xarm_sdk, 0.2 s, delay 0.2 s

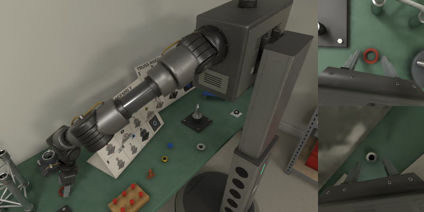R 592 -459 54, 24 -17 -95, -59 -81 0, 62. L 404 700 24, 7 36 -93, 98 -21 0, 64. Base. Camera -293 783 885, 56 -55 -62, -73 -69 -4
right.set_servo_cartesian([592.3, -458.9, 54.1, -179.9, -17.4, -36.0])
right.set_gripper_position(478)
left.set_servo_cartesian([404.4, 700.2, 23.7, -179.9, -21.7, 77.9])
left.set_gripper_position(492)
base.move(0.0, 0.0, 0.0)

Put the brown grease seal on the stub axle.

right.set_servo_cartesian([592.1, -459.1, 54.1, -179.9, -17.4, -36.0])
left.set_servo_cartesian([405.5, 703.1, 16.2, -179.8, -21.7, 78.0])
left.set_gripper_position(322)
base.move(0.1, 0.0, 0.0)
